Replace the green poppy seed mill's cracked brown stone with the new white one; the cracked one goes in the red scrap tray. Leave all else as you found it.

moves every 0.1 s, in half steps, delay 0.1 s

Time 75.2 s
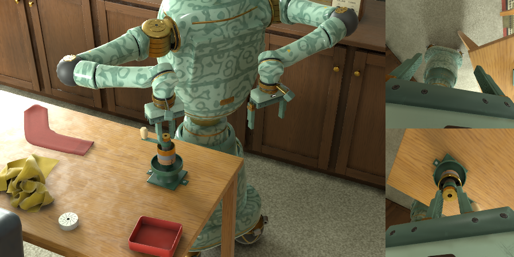C536 R479777619500600500414500449029e410727639 L560784651500600501412500452110e621711686

R498500502500388502500
R498500502500388502500
R498500500498386502500
R498500500498386502500
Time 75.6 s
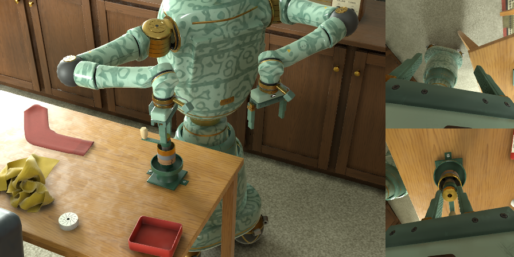C536 R479777619500600501480501402029e410728639 L560784651500600501412500452110e621711686

R498500500498388502500
R498500500498388502500
R498500500498386500500e498494500
R498500500498386500500
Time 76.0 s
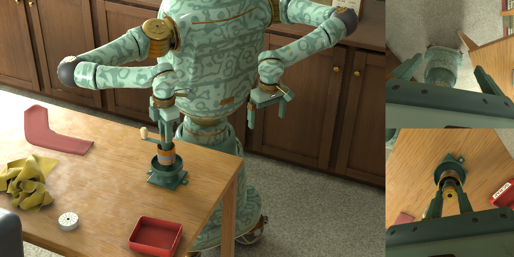C536 R479777619500600501558501418029e410728639 L560784651500600501412500452110e621711686

R498500500498388500500
R498500500498388500500
R498500500498386500500
R500500498498386500500
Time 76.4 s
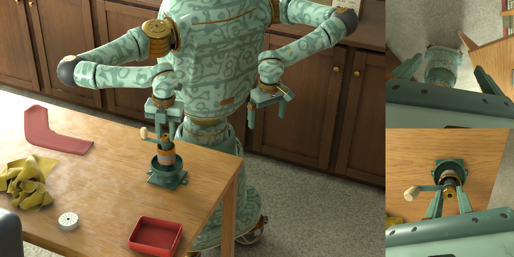C536 R479777619500600501599500487029e410728639 L560784651500600500412500452110e621711686

R500500498498388500500
R500500498498388500500
R500500500498386500500
R500500500498386500500
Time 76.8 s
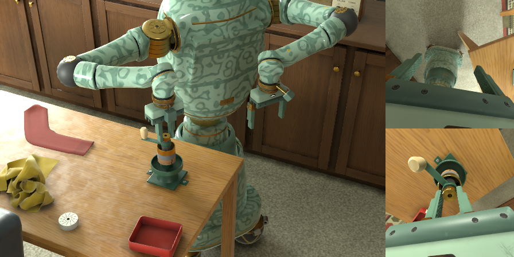C536 R479777619500600500577500564029e410728639 L560784651500600500412500452110e621711686

R500500500500388500500
R500500500500388502500
R500500500498394502500
R500500500498432500500
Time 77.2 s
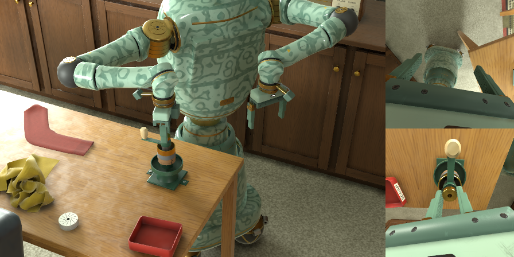C536 R479777619500600501506499600029e410729639 L560784651500600501412500452110e621711686

R500500500498474500500
hold
hold
R500500500500514500512
